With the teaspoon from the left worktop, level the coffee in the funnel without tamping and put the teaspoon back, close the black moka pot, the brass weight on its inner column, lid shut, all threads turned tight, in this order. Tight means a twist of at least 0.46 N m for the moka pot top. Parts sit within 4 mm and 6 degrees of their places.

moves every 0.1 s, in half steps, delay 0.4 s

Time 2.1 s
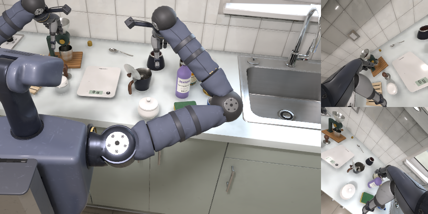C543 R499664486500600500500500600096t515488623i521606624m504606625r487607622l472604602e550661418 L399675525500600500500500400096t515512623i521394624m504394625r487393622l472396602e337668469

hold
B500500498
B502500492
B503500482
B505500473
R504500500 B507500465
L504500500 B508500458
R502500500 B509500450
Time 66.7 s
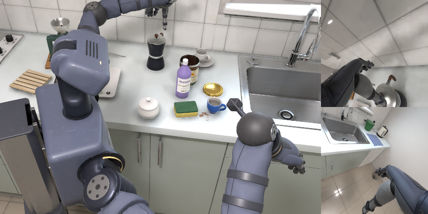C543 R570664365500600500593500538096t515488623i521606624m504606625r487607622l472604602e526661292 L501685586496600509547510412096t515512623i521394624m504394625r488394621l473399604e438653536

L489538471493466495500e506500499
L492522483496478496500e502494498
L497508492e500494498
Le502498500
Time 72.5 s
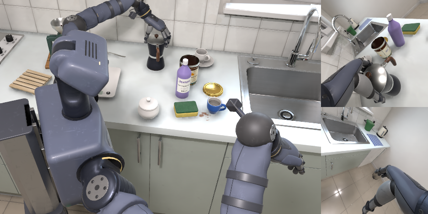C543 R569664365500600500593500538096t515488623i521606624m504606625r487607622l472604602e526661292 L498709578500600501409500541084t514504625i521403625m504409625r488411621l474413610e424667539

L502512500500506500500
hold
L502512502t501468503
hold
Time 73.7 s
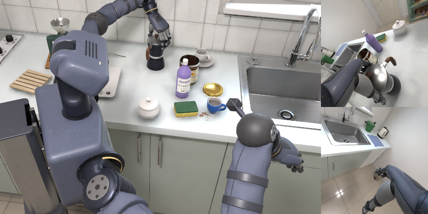C543 R569666369498600505592500540096t515488623i521606624m504606625r487607622l472604602e527662293 L499709578500600501435499576085t514506625i521403626m504409626r488411621l473412610e436665538

R481548612543484526500e524522520 L477434416500464498500i499516502m501516498
R484550614543484526500e529522529 L479440416498462498500
R486552616543484526500e534530535 L479444416498460498500
R484552616541484528500 L479442416498462500500
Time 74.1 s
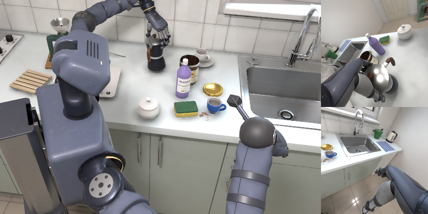C543 R566674390483594529587500549096t515488623i521606624m504606625r487607622l472604602e531667296 L496701567500600501423499564081t515503625i521405625m503409626r488411621l473412609e416667538

R484552614541484530500 L479442414498462500500
R484552616539484532500 L483446413498458500500
R486554616538486532500 L487452413498454500500
R484554618538486532500 L499462414498448500500
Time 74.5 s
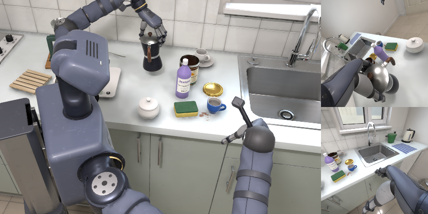C543 R561684416461576552580500560096t515488623i521606624m504606625r487607622l472604602e538673304 L491689549500600501408500539081t515503625i521404626m503409626r488411621l473412609e403674535

R484554618536486535500 L511474410498440500500
R484552614534486533500 L522484405498432500500
R485548606529486531500e495608611 L530490404498426500500t500472501i499517501m502516498
R487538584525490526500e486586594 L534494404498422498500e567402505
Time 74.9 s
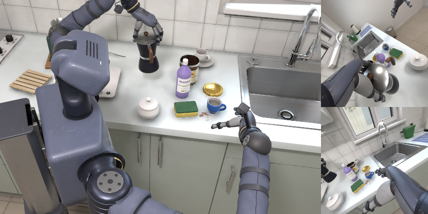C543 R557694442439548563572501569096t515488623i521606624m504606625r487607622l472604602e548688321 L488678531500600501400500508081t515503625i521404626m503409626r488411621l473411609e401676534

R492526557516494518500 L537496406498422498500e586378493
R495514531509498509500 L544498415498424498500e606368477
R497504510504500504500 L555502428498424498500e623374461
L569508445498426500500e629388446
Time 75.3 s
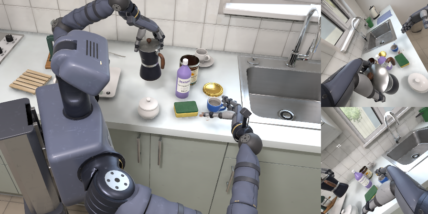C543 R553703465424517563564500577096t515488623i521606624m504606625r487607622l472604602e548710343 L493676512499600501409500459081t515503625i521405626m503409626r488411621l473411609e411662536

L582514461500430500500e625402429
L590518475500432500500e620420419
L592518478500434498500e612436412
L581514482500442498500e598460422
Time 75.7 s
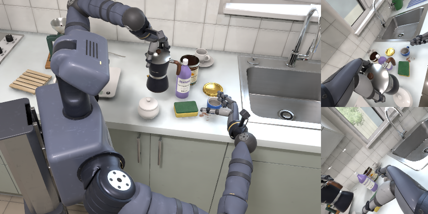C543 R552705471422509562562500578096t515488623i521606624m504606625r487607622l472604602e546714348 L503677495500600500445500416080t515503625i521406626m504409626r488411621l473411609e435636528

L563510485502454498500e580484439
L541504492502470498500
L520500496500484498500
L504496500
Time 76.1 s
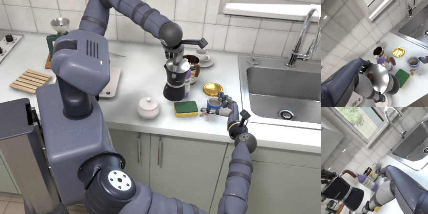C543 R553705471422509562563500578096t515488623i521606624m504606625r487607622l472604602e546714348 L522682489499600499492499400080t515503625i521406626m504409626r488411621l473411609e460622511

hold
L498494498502500498500
hold
L500496498
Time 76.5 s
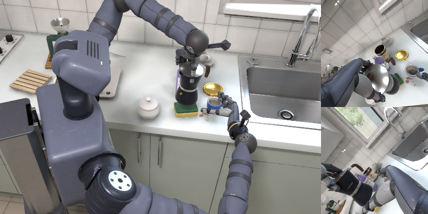C543 R553705471422509562563500578096t515488623i521606624m504606625r487607622l472604602e546714348 L530684488499600499512499401080t515503625i521406626m504409626r488411621l473411609e467622506

hold
hold
R498498498
hold
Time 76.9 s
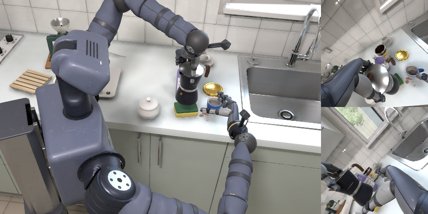C543 R553705471422509562563500578096t515488623i521606624m504606625r487607622l472604602e546714348 L530684488500600500512500401080t515503625i521406626m504409626r488411621l473411609e467622506

hold
hold
hold
hold
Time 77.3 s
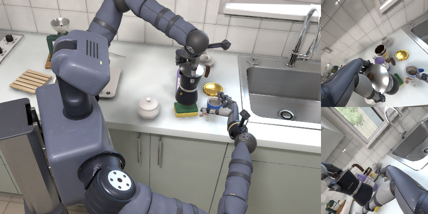C543 R552705471422509562563500578096t515488623i521606624m504606625r487607622l472604602e546714348 L530684488500600500512500401080t515503625i521406626m504409626r488411621l473411609e467622506

hold
hold
hold
hold
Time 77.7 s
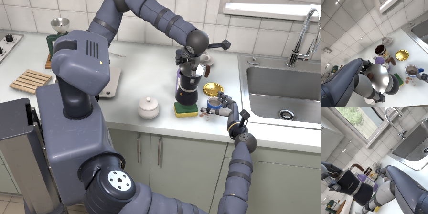C543 R552705471422509562563500578096t515488623i521606624m504606625r487607622l472604602e546714348 L530684488500600500512500401080t515503625i521406626m504409626r488411621l473411609e467622506

hold
hold
hold
hold
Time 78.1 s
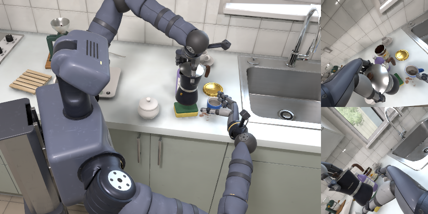C543 R553705471422509562563500578096t515488623i521606624m504606625r487607622l472604602e546714348 L530684488500600500512500401080t515503625i521406626m504409626r488411621l473411609e467622506

hold
hold
R490500505
R477502514 L500494500498500498500t500474502i498515501
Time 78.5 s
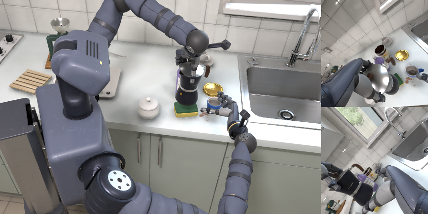C543 R552705471422509562563500578096t515488623i521606624m504606625r487607622l472604602e546714348 L530684488500600500512500401080t515503625i521406626m504409626r488411621l473411609e467622506

R461504528 L498494500496500496500
R450506539 L496496500496500496500
R440508546 L496496500495500494500t500475502i498514501m501514498
R440508546 L498494500495500494500
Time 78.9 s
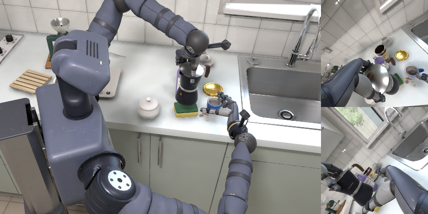C543 R550706472422509562562500578096t515488623i521606624m504606625r487607622l472604602e546714349 L530684488501600499512499401080t515503625i521406626m504409626r488411621l473411609e467623506

R444506544 L498494500496500496500
R450504537
R457504531
R464504526
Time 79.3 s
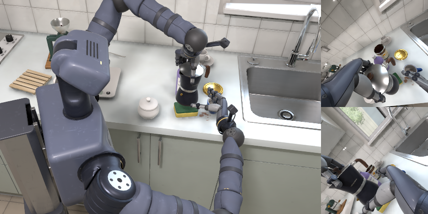C543 R539707482422509562562500578096t515488623i521606624m504606625r487607622l472604602e546715355 L530684488504600495512495401081t515504625i521406626m504410626r488411621l473411609e465623508

R474502519
R481500512
L500494498500500498500
hold
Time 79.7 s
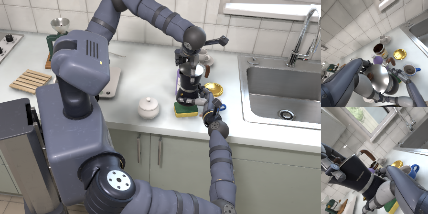C543 R531708489422509562562500578096t515488623i521606624m504606625r487607622l472604602e546713361 L530684488504600494512494401081t515504625i521406626m504410626r488411621l473411609e465623509

hold
Rt500504501i500496501m500496500r500496500l500497502
Rm500495500r500495500
Rt500504501i500494501m500495500r500495500l500497502
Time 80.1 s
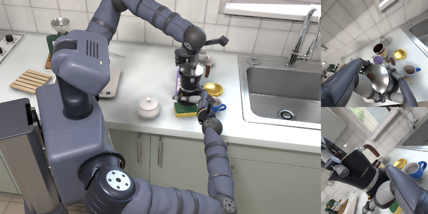C543 R527709491422509562563500578096t515488623i521606624m504606625r487607622l472604602e547712362 L530684488505600494512494401081t515504625i521406626m504410626r488411621l473411609e465623509

Rt500507501i500494500m500495500r500495500l500496502
Rt500502500i500495500m500495500r500495500l501500500
Ri500496500m500495500r500495500l500501499
Ri500495500m500495500r500495500
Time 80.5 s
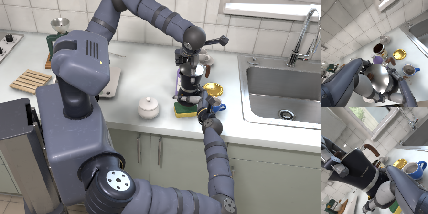C543 R528709491422509562563500578096t515491624i521602625m504602625r488602622l472602604e547712362 L530684488505600494512494401081t515504625i521406626m504410626r488411621l473411609e465623509

Rm500495500r500495500
Ri500496500m500495500r500495500
Ri500495500m500495500r500495500
Rm500495500r500501500
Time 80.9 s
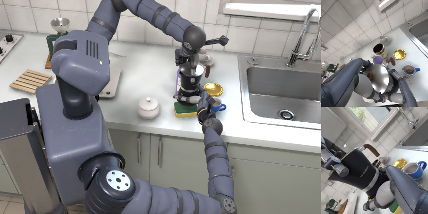C543 R528709491422509562563500578086t515494624i521595626m504596625r488596622l472600604e546712362 L530684488505600494512494401081t515504625i521406626m504410626r488411621l473411609e465623509

Ri500495500m500495500r500501500
Ri500495500m500495500
Ri500495500m500499500
Ri500495500m500501500
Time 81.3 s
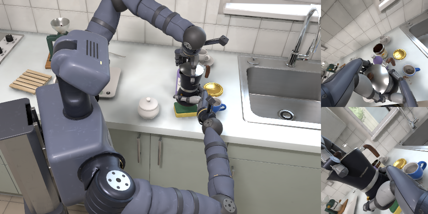C543 R528709491422509562563500578081t515493624i521588625m504590625r488592622l472598605e546712362 L530684488505600494512493401081t515504625i521406626m503410626r488411621l473411609e465623509

Rt500502501i501500500m500499500l500501500
Rt500515502i500495500m500496500r500498500l500498501
Rt501528502i500489499m500493499r500497500
Rt502536500i499483498m500490499r500495500l500499500
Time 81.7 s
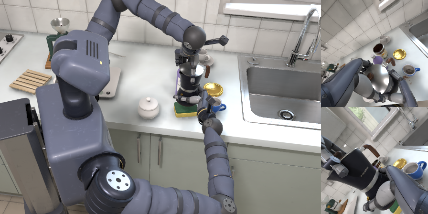C543 R528709491422509562563500578077t515493624i521583625m504587625r488593622l472598605e546712362 L530684488505600494512493401081t515504625i521406626m503410626r488411621l473411609e465623509

Rt502530499i499482497m500488498r500493500 L498496498t499475502m502513499
Rt502528499i499480497m500487498
Rl501489504
Rm500487498r501493500
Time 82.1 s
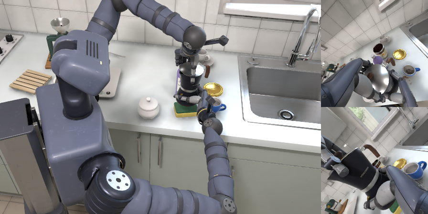C543 R528709491422509562563500578068t515501625i521582625m504587625r488593621l472597606e546712362 L530684488505600494512493401081t515504625i521406626m503410626r488411621l473411609e465623509

hold
Ri499480497m500486498r500491500l501500500
hold
hold
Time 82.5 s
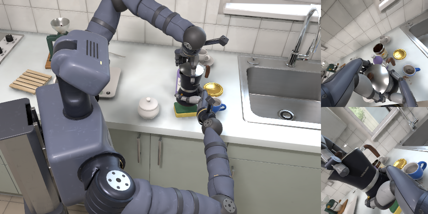C543 R528709491422509563563499578064t515504625i521581625m504586625r487592621l472592608e546713362 L530684488505600494512493401081t515504625i521406626m504410626r488411621l473411609e465623509

L498494498
hold
hold
Rl502501499 L500496500502538500500
L500496502502576500500e456516541
